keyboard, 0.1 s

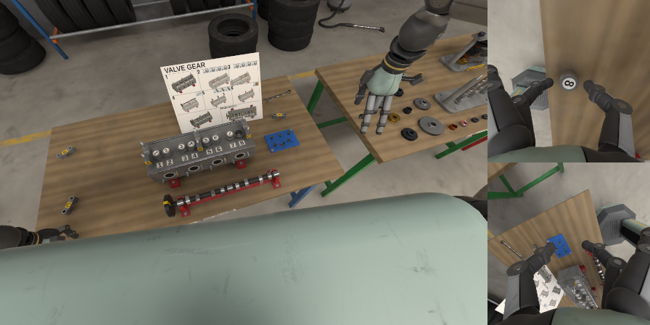R 381 468 430, 0 100 -1, -4 -1 -100, 42, tips 0 -31 145, 23 103 129, 0 29 147, -23 102 129. L -622 748 32, 0 100 0, -29 0 96, 48, tips 0 33 145, 23 -102 130, 0 -32 146, -23 -102 130. Base. Camera 783, 0 90 44, 100 0 0

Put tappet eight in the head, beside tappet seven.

L> f1
